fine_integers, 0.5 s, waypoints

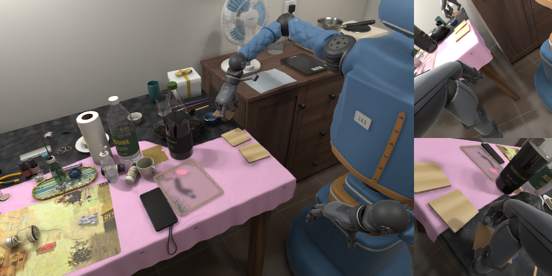R 425 -460 51, -12 0 -99, 93 35 -11, 28, tips 17 17 108, 27 77 109, 6 45 66, -13 41 58. L 419 131 -1, 0 0 -100, -9 100 0, 96, tips 17 13 122, 29 -106 123, 6 -107 125, -18 -107 121. Camera 921 400 720, -32 -72 -62, -90 44 -5
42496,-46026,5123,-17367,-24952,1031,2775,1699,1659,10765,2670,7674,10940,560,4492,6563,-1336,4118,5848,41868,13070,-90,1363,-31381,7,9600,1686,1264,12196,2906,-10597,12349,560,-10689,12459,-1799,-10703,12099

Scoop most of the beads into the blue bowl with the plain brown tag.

44180,-34938,5732,-18659,-24648,-741,1270,1720,1986,10694,2574,7208,10818,560,4494,6554,-1326,4127,5850,41896,13068,-105,1362,-31380,26,9600,1685,1261,12197,2905,-10595,12350,560,-10686,12460,-1800,-10704,12098
